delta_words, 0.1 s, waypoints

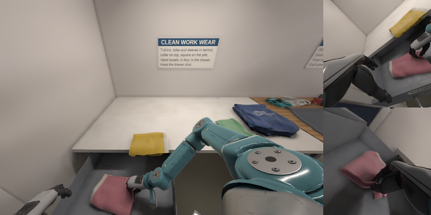R -144 659 270, -21 98 6, -94 -22 26, 6, tips 15 40 125, 21 62 126, 5 61 125. L -317 452 122, -2 100 9, 23 9 -97, 88, tips 15 5 125, 21 -98 125, 4 -98 126. Base. Head -45 30. Camera 1354, 0 50 87, 100 0 0

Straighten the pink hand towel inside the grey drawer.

R right 1 down 5 tipright 1 close 6t500505499i500498499m500500500 L right 0 tipaway 0 open 1t500500500i500500500m500499500 B500500500
